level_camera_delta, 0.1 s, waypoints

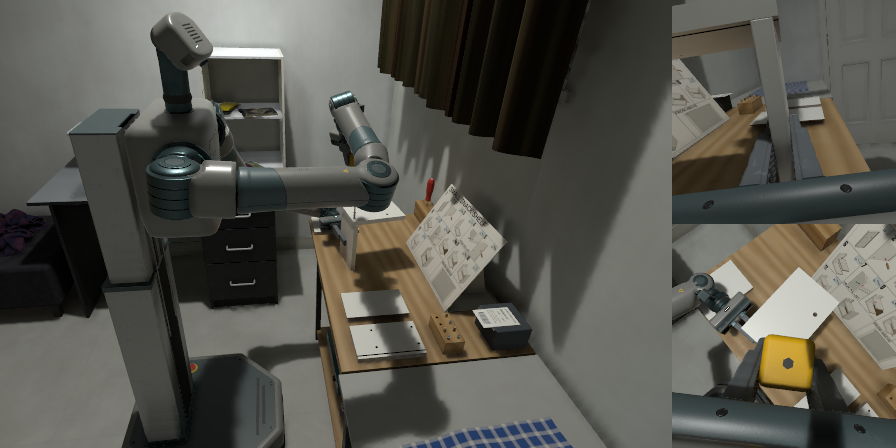R 96 535 1280, 24 92 31, 79 0 -61, 42. L 78 823 1318, 31 -1 -95, -95 -1 -31, 16. Base. Camera 909, 2 50 87, 100 -4 0

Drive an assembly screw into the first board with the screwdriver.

R501511500498502500490 L500500500501499502484 B500500500
